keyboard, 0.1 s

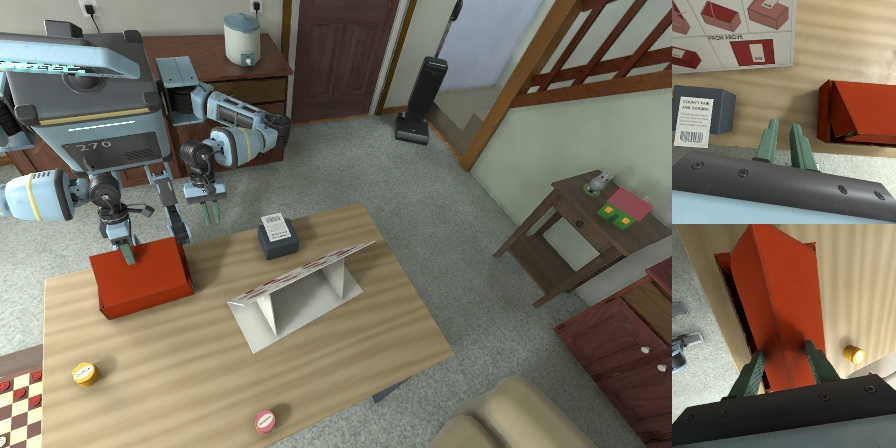R -452 932 553, 15 94 -32, 41 -35 -84, 55. L -236 874 663, 19 91 -38, -95 7 -30, 18. Base. Camera 1075, 13 78 62, 99 -17 0

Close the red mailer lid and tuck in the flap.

R> f2 k2 l1 x3
